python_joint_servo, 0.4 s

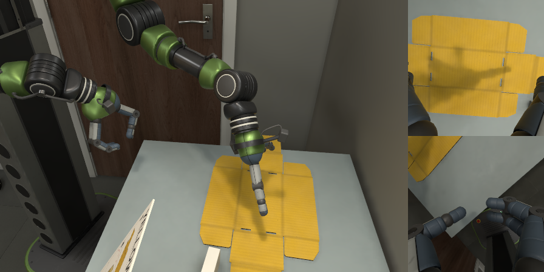R joints -25 -33 129 25 -48 120, 356 -83 965, 42 0 -91, -34 -93 -16, 29, tips 0 -24 129, 12 23 131, -12 23 131. L joints -21 30 56 26 -49 105, 709 -14 919, 38 13 -91, 25 -97 -4, 126, tips 0 103 127, 12 -102 129, -12 -102 129. Torso joints 751. Base. Camera 818 -578 1476, -35 72 -61, 90 43 -1
right.servo_j([-0.434, -0.574, 2.252, 0.436, -0.832, 2.088])
right.gripper.move(0.029)
right.move_thumb(0.000, -0.024, 0.129)
right.move_index(0.012, 0.023, 0.131)
right.move_middle(-0.012, 0.023, 0.131)
left.servo_j([-0.358, 0.523, 0.980, 0.448, -0.852, 1.840])
left.gripper.move(0.126)
left.move_thumb(0.000, 0.103, 0.127)
left.move_index(0.012, -0.102, 0.129)
left.move_middle(-0.012, -0.102, 0.129)
torso.move(0.751)
base.move(0.000, 0.000, 0.000)

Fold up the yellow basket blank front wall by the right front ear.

right.servo_j([-0.436, -0.573, 2.275, 0.425, -0.853, 2.104])
right.move_index(0.012, 0.023, 0.130)
right.move_middle(-0.012, 0.023, 0.130)
left.servo_j([-0.358, 0.517, 1.014, 0.437, -0.876, 1.856])
left.move_index(0.012, -0.102, 0.128)
left.move_middle(-0.012, -0.102, 0.128)
torso.move(0.718)
